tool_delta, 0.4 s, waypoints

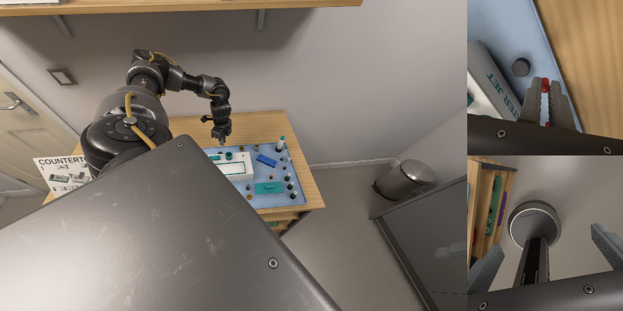R 409 340 -12, 0 100 0, 62 0 -78, 110. L -56 657 567, 0 100 0, 49 0 87, 11. Base. Head 52 54. Camera 733, 0 81 59, 100 0 0

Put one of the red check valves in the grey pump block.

R500500500500500500500 L647411474500500534495 B500500500 E499500
